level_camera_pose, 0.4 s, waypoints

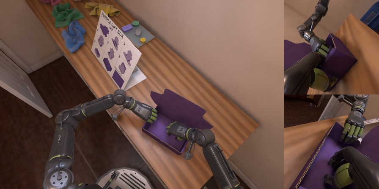R 171 888 199, 0 100 2, -81 -1 58, 26, tips 16 26 125, 21 67 126, 4 68 125, -13 68 121, -27 70 109. L 45 872 293, 45 89 8, -72 32 61, 12, tips 17 -39 122, 22 -66 126, 3 -66 126, -13 -65 122, -27 -65 109. Base. Camera 1666, 0 89 45, 100 0 0
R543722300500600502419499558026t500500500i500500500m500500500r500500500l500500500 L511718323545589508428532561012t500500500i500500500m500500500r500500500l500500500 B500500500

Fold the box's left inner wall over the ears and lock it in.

R542726299499600501418499558027t501500501i500501500 L512718325551583522428527564014t500501500i500499500m501499500r500499500l500499500
